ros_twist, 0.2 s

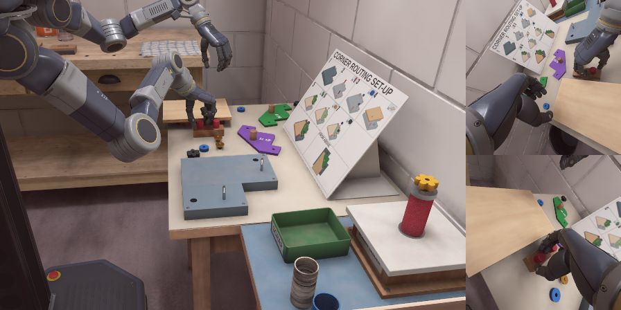R 485 154 48, 0 0 -100, 90 43 -1, 31, tips 15 24 124, 24 70 126, 7 70 125, -10 41 66, -21 39 60. L 559 315 178, 0 0 -100, -65 76 0, 40, tips 15 -19 124, 21 -75 125, 4 -75 125, -12 -75 122, -28 -77 109. Base. Camera 314 -985 572, 21 85 -49, 97 -23 2

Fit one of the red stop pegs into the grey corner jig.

right_twist: {linear: {x: -0.001, y: -0.001, z: -0.010}, angular: {x: 0.00, y: 0.00, z: 0.00}}
right_gripper: {position: 0.031}
right_thumb: {thumb_x: 0.000, thumb_y: 0.000, thumb_z: 0.000}
right_index: {index_x: 0.000, index_y: 0.000, index_z: 0.000}
right_middle: {middle_x: 0.000, middle_y: 0.000, middle_z: 0.000}
right_ring: {ring_x: 0.000, ring_y: 0.000, ring_z: 0.000}
right_little: {little_x: 0.000, little_y: 0.000, little_z: 0.000}
left_twist: {linear: {x: 0.000, y: 0.000, z: 0.000}, angular: {x: 0.00, y: 0.00, z: 0.00}}
left_gripper: {position: 0.041}
left_thumb: {thumb_x: 0.000, thumb_y: 0.000, thumb_z: 0.000}
left_index: {index_x: 0.000, index_y: 0.000, index_z: 0.000}
left_middle: {middle_x: 0.000, middle_y: 0.000, middle_z: 0.000}
left_ring: {ring_x: 0.000, ring_y: 0.000, ring_z: 0.000}
left_little: {little_x: 0.000, little_y: 0.000, little_z: 0.000}
cmd_vel: {linear: {x: 0.000, y: 0.000}, angular: {z: 0.00}}
